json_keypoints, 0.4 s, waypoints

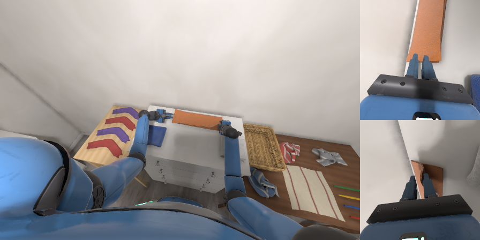R 682 -179 442, 78 7 -62, -62 0 -79, 21. L 687 203 440, 57 -64 -51, -67 0 -74, 14. Base. Head 11 52. Camera 104 15 1154, 61 12 -78, 20 -98 0
{"right": {"points": [588.3, -186.7, 515.8, 695.1, -178.6, 457.9, 669.8, -178.5, 425.7]}, "left": {"points": [618.4, 280.5, 501.7, 675.0, 203.3, 427.3, 698.1, 203.3, 452.9]}, "base": [0.0, 0.0, 0.000], "head": [0.200, 0.900]}

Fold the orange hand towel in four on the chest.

{"right": {"points": [556.8, -186.5, 550.8, 664.7, -180.1, 493.8, 635.9, -178.0, 458.1]}, "left": {"points": [592.9, 304.1, 533.9, 646.5, 229.8, 453.2, 676.0, 228.0, 487.0]}, "base": [0.1, 0.0, 0.000]}
